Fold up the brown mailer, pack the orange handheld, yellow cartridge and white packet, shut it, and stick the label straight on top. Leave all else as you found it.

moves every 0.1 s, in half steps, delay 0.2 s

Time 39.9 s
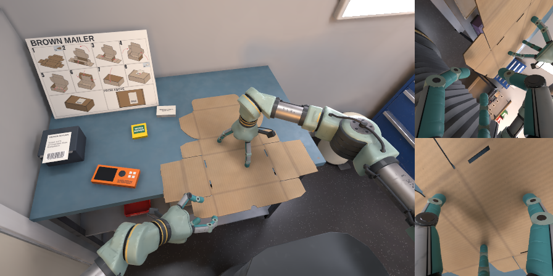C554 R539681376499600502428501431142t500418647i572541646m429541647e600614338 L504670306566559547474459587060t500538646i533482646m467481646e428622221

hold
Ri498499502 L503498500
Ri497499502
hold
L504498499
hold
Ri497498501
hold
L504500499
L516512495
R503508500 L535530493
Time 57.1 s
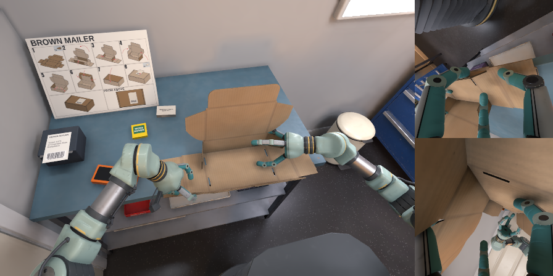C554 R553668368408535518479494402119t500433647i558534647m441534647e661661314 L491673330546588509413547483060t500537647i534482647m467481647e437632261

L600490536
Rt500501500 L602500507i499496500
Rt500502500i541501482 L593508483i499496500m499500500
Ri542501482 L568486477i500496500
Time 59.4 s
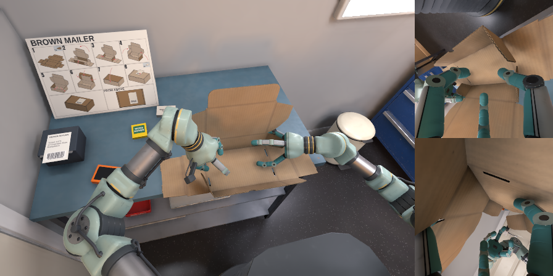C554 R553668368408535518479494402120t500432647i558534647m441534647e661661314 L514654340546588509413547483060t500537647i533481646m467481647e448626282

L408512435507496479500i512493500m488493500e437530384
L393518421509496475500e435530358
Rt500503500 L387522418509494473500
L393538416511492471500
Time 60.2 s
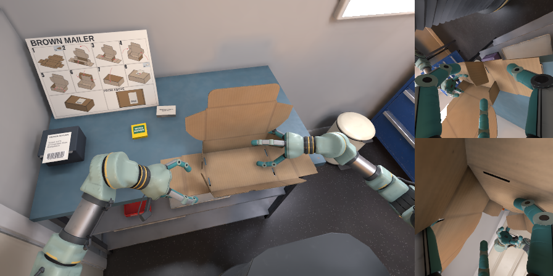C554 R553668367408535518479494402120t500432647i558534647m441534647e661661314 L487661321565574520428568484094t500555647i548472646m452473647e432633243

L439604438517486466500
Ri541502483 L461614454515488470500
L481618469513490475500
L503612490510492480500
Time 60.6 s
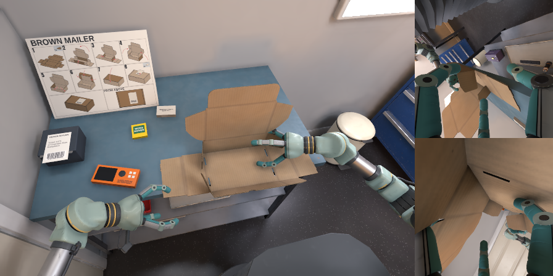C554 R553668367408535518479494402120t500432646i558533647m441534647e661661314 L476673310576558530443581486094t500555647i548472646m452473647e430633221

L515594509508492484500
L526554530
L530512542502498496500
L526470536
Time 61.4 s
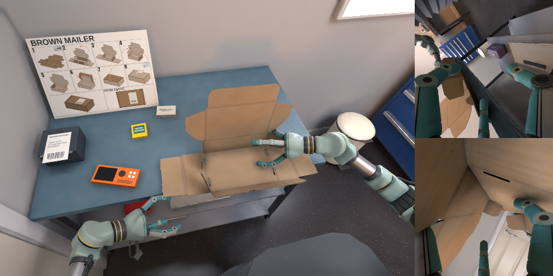C554 R553668368408535518479494402120t500432646i558534647m441534647e661661314 L477693312582541540460591491094t500555647i548472646m452473647e436647222

L551408536521510524500
L564414536531510529500m499499500
L573428532539508533500m499498500
Rt500503501 L574448526549504533500
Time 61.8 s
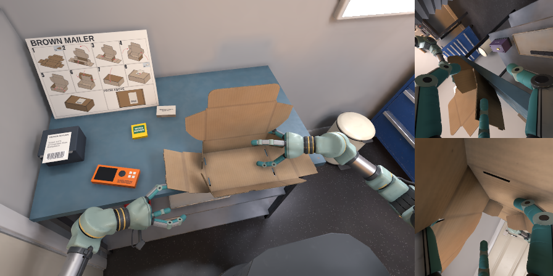C554 R553668368408535518479494402120t500432646i559533647m441534647e661661314 L482679317580544540452588499094t500555647i548472646m452473647e433642224

L570466521555498531500e505512493
L566480519558494528500
L563486519555492525500m500497499
L560486522537488527500
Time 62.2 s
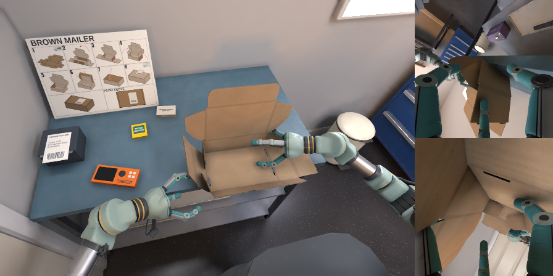C554 R553668368408535518479494402120t500432647i559534647m441534647e661661314 L493669322573547550437574521095t500555647i548472646m451473647e432640225

L558484526515486526500
L550480535497482528500m501497500e511522570
L534480550482484529500e516516604
Ri540503483 L521480562472486535500e519502635
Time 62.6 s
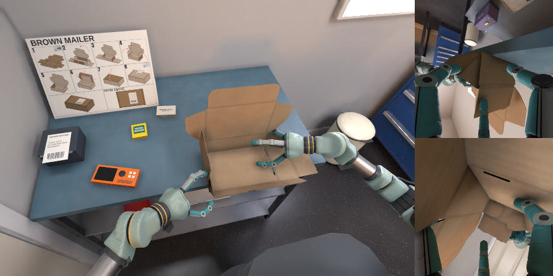C554 R553668368408535518479494402120t500432647i559534647m441534647e661661314 L501668325564543564426559534095t500555647i548472646m452472646e434643226

L516484559462492542500m500499501e521476656
L516486546458494550500e521446664
L515490532456498555500m500499501e526426660
L513492523456498555500i498500501m500500501
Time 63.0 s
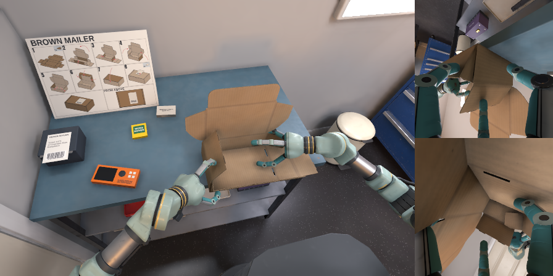C554 R553668368408535518479494402120t500432647i559534647m441534647e661661314 L507665334548562562413546521096t500555647i549472646m452471646e437645245

L514498517454500554500
L512500516455500553500i497501501
L511500511460500544500i496501500m501501500
L506500508470500533500i496501500
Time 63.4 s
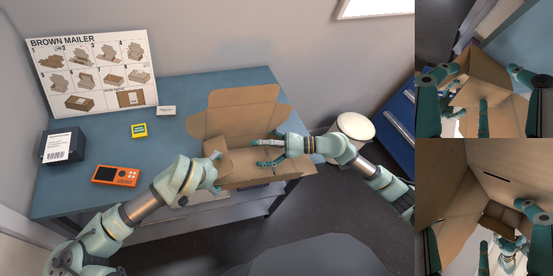C554 R553668368408535518479494402120t500432647i559534647m441534647e661661314 L508664338528583547404525513097t500555647i550472647m451471647e442633270

L502502503482500519500i495501500
Rt500502500 L498502501490500510500
Li495501500
L498502501i495502500m500501501
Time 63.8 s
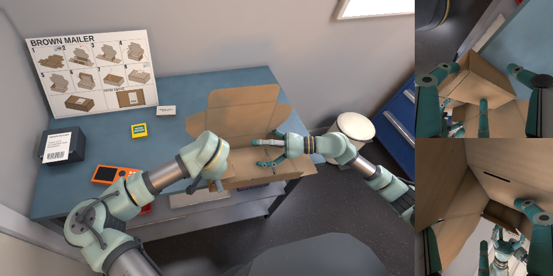C554 R553668368408534518479494402120t500432647i559534647m441534647e661661314 L510664339506596529401503510096t500555647i550472647m452472647e449622284

hold
Li495502499m500502500
hold
Li496502500
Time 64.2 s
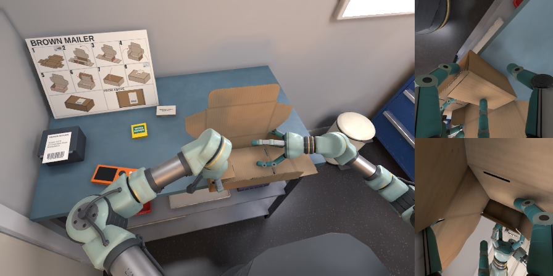C554 R553668368408534518479494402120t500432647i559534647m441534647e661661314 L510665339505596527401502510096t500555647i548471647m452471647e450622285

Li497502500
L500502500495502504500t500495499i498502500m505504500
L502506499487504513500t500489499i499501500m510507500
L503510498481514518500t500489500i500501500
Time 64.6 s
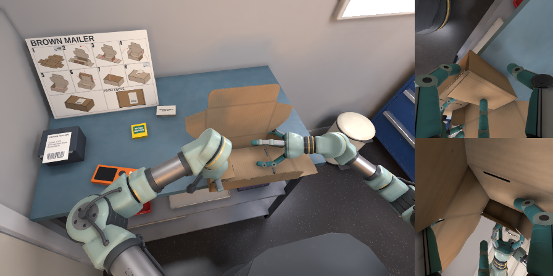C554 R553668368408534518479494402120t500432647i559534647m441534647e661661314 L510665339505596527401502510094t500555647i547472646m452472647e450622285

Rt500501500 L498514494476530518500t500488500m511506500
L491516489478548517500t500489500m511505500
L485518487477566516500t500488500m511505500
L481520492480578513500t500488500m511504500
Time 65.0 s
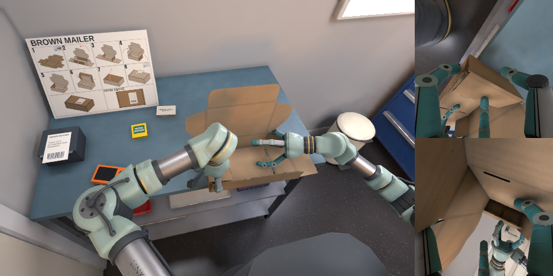C554 R553668368408534518479494402120t500432646i559534647m441534647e661661314 L509666339499598518402495520080t500541647i547472646m458478647e453618289

Rt500501501 L479522506483582508500t500488500m512505500
L482524519484574502500t500488500m500498499
L488524530483556498500t500488500
L493524533485536497500t500500499i496502500m505501499
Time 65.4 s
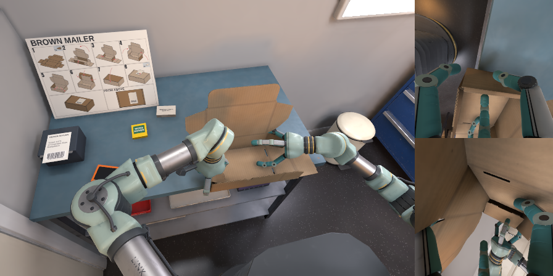C554 R553668368408534518479494402120t500432647i558534647m441534647e661661314 L507669338497600508420493560065t500526647i547473646m464481647e453614290

L497526532t500500498i491505500m512506498
Rt500503500 L498526527494506499500
L499524521t500497499i493504500m510508499
L499522518i496503500m507506500
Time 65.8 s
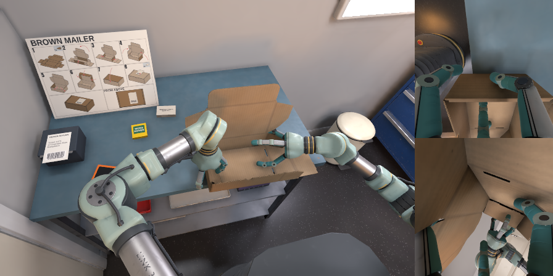C554 R553668368408534518479494402120t500431647i559534647m441534647e661661314 L506673343500600501434499575057t500521645i542475646m467479646e456614293

L501518514500500503500t500497500i497502500m506506500
L504516512501500504500t500496499i495503499m507506498
L505514506499500506500t500495499i494503499m508506498
L505514503499500506500t500494499i493504499m509507498
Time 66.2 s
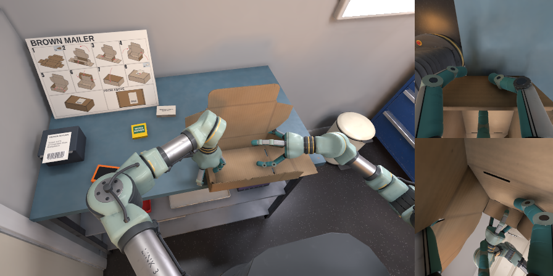C554 R553668368408534518479494402120t500432646i559534647m441534647e661661314 L506677346500600500434500575046t500518645i537479646m473483646e458615295

L506512501498500507500t500494499i494504499m510508498
L506512501t500494498i494503499m511508497
L506512501500500503500t500493497i495503499m511509496
L503512500500500497500t500492497i496502499m512509496
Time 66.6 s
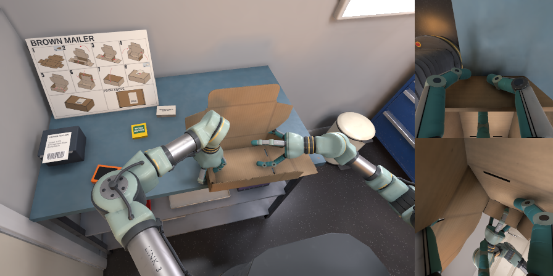C554 R553668367408534518479495402120t500432646i559534647m441534647e661661314 L507678347497600500434498575036t500515645i529483645m476483645e460615296

Ri540503484 L502514499501500494500t500491496i496502498m513510495
L499514498500502490500
L498512497501502489500t500490496i496502499m514512495
L498512497502502486500t500490495i496502499m515514493
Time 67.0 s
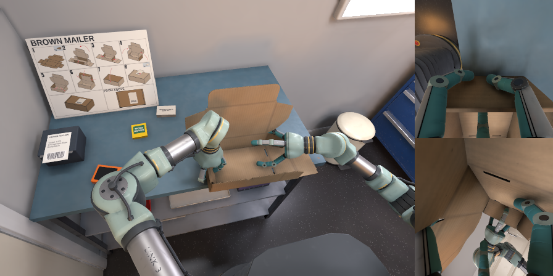C554 R553668367408534518479495402120t500432646i559534647m441534647e661661314 L506678347498600501433499574032t500514644i524486643m476483645e460616296

Rt500501501i540503483 L496512495502502483500i496502499m517515493
L496512495502502483500t500490495i496502499m518515492
L496510495502500483500t500490495i497502499m519516491
L496510495502500483500t500490495i497502498m521517489
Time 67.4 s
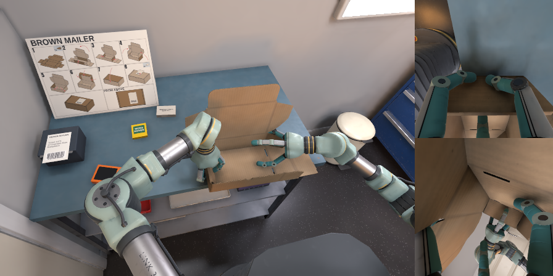C554 R554668368408535518479494402120t500432647i558534647m441534647e661661314 L506678347507600502434503575028t500512643i520488642m476482645e457618293

L496508495502500483500t500490495i497502499m522518489
Lt500489495i497502499m523519488
Rt500503500 L499508496499502498500i497502499m524519487
Ri540503482 L502508496496502508500t500487493i497502499m524518487
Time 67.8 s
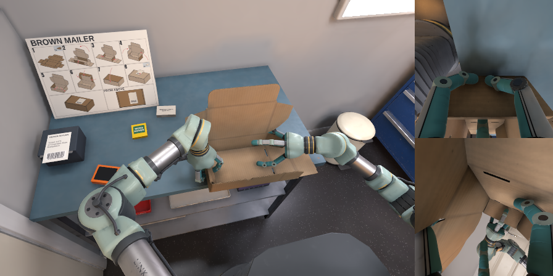C554 R554668368408534518479494402120t500431647i558534647m441534647e661661314 L506678347516599504434507575025t500511643i517490641m476482645e454621289

L503508498495500517500i497502498m525519486
L505508496494500525500t500486492i497502498m526519485
L505510496492500532500
L505514496491502537500
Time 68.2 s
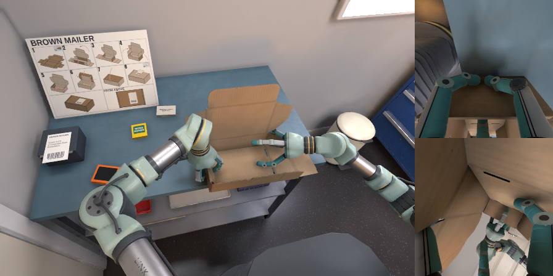C554 R553668368408534518479495402120t500432647i559534647m441534647e661661314 L506678347513599503434506575021t500510643i513492639m476482645e454621290

L506520498490500539500
L506524498491502537500i499500500m522517490
Ri541503483 L505528496492500532500m519515492
L505528496494502525500m517515492
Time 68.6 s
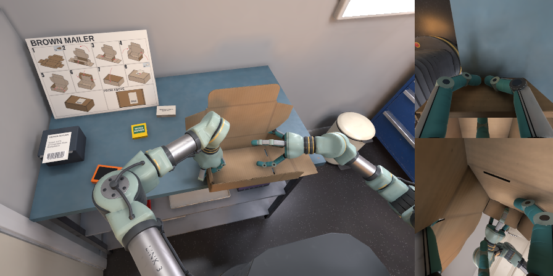C554 R553668367408534518479495402120t500432647i559534646m441534647e661661314 L506679347496600500434497575017t500510643i513493639m480484642e460616296

Ri541504483 Lm513511494
L505516496496502508500
Rt500501501
hold
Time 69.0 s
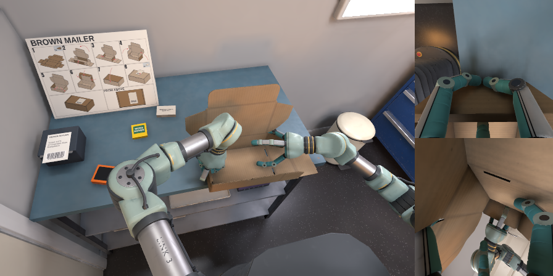C554 R553668368408534518479495402120t500432647i559534647m441534647e661661314 L506680347481598497434489575009t500507641i512493639m488490640e466613301

hold
Rt500502500 L505512496499502498500t500491495m512510494
L503506495499502493500t500499499i502499503m506507499
L503500495500502487500t500510504i505497506m497502504
L503494498500502484500t500515505i507496507m493499506
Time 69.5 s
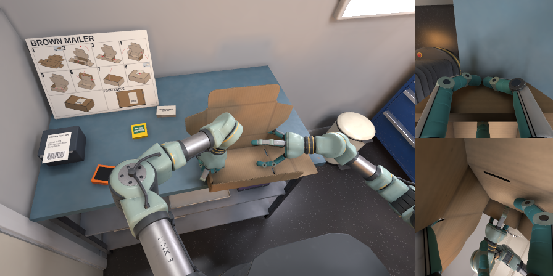C554 R553668368408534518479495402120t500432647i559534647m441534647e661661314 L506680347480598497434489575009t500507641i512493639m488490640e467613302

L502490499503502485500t500514505m493497506
L502486499503500488500t500510503m493497505
L500490497t500503501m494497503
Lt500499500m498499501
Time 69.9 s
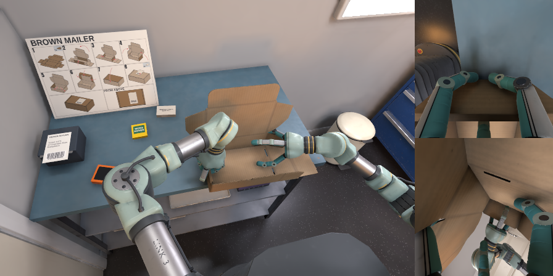C554 R553668368408534518479494402120t500432647i559534647m441534647e661661314 L506680347488599498434494575025t500521646i519489646m483490645e464614299

L500496500500500497500m501500499
Lm502501499
hold
hold
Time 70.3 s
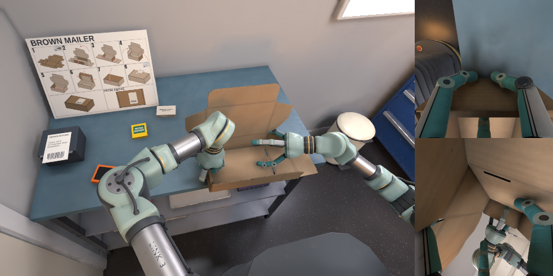C554 R553668368408534518479494402120t500432647i559534647m441534647e661661314 L506679347491600498434495575031t500523647i519489646m479488648e462614298

L500480500500500497500t500501500i501499501m499500500
L499458498
L499424498501500492500i501499500
L500404500501500489500t500501500
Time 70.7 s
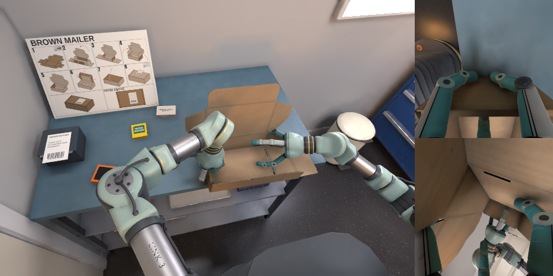C554 R553668368408534518479494402120t500432647i559534647m441534647e661661314 L506678347492600499434496575030t500523647i520489646m480489647e462614298

L511408501503500488500
L524432504503500490500
L525470503
L517500502
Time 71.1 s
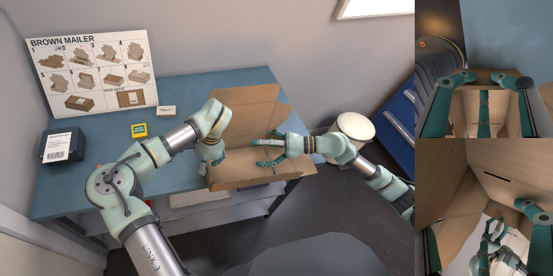C554 R553668368408534518479494402120t500432647i559534647m441534647e661661314 L507665347498600500434499575032t500524647i520488647m479488647e460607296

L506516501
L500520500
L500520500
L500518500
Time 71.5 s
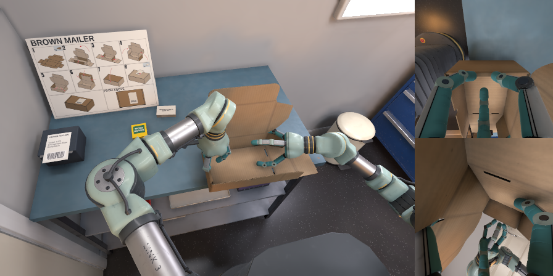C554 R553668368408534518479495402120t500432647i559534647m441534647e661661314 L510661347500600500434500575032t500524647i521488646m479488647e461606297

L499502498
L496490498i499500501
L485506497
L475532494
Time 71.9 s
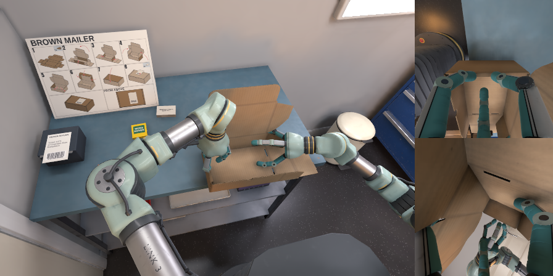C554 R553668367408534518479495402120t500432647i559534647m441534647e661661314 L510661347500600501434499575032t500524646i521488646m479488647e461606297

L475568494
Ri540504482 L485596497i503502502
L492610503i507500506
L495616509i511499511
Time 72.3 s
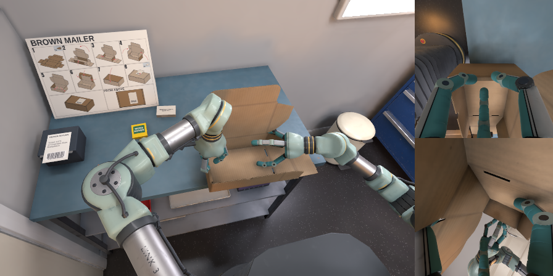C554 R554668367408534518479495402120t500432647i559533647m441534647e661661314 L507663346500600500434500575029t500524647i514486642m479488647e459607296

R499504508499500498500i540507482 L499504508500500500500t500501500i517496518m499499500 B500500500
Li521495519
Ri539508483 Lt500501500i523495519
Li525496514
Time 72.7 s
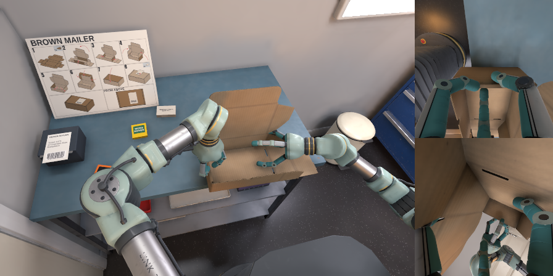C554 R553668367408534518479495402120t500431646i560531647m441534647e660661314 L507665345501600499434501575026t500524647i508488634m479488647e458609295

Rt500501500i532506485 Li525497512
R500514497i531505485 L495528497i526498510
R499514498505498493500i529505486 L492518499501500504500i528498509
Rt500502500i501501500m503498500 L488510501502498506500i529498509
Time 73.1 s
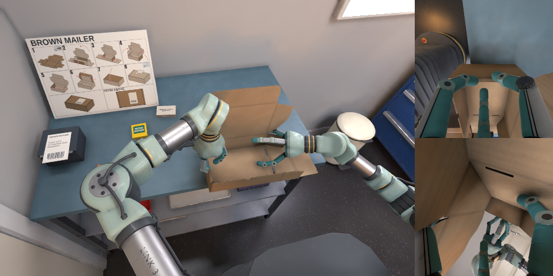C554 R553666368407532518478492403124t500433647i566533645m441534647e660661314 L507662346502600499434502575030t500525647i512487643m478488647e458607295

Rt500506501i489497503m508495501 L486508501i531498508
Rt500507501i485495503m510494501 Li531499507
R499508498t500504501i488495502m507496501 L489524496i515500501
Rt500499500i494498501m501499500 L496530495i488500496
